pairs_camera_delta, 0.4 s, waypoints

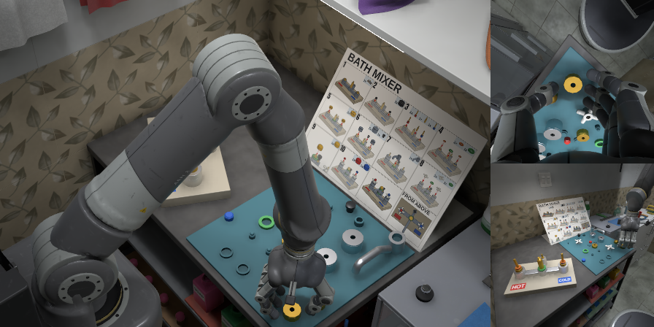R 100 288 1547, -1 71 71, -97 -18 17, 47, tips 0 -37 176, 30 34 178, 0 33 178, -30 34 178. Base. Camera 1343, 0 -71 -71

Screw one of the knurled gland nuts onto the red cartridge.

position x=+0 y=+12 z=+11 rotation rx=-0.1 ry=+0.8 rz=+0.1 grip=+1 thumb thumb_x=+0 thumb_y=-1 thumb_z=+0 index index_x=+0 index_y=+0 index_z=+0 middle middle_x=+0 middle_y=+1 middle_z=+0 ring ring_x=+0 ring_y=+0 ring_z=+0 | base forward=+0 left=+0 turn_left=-0.1
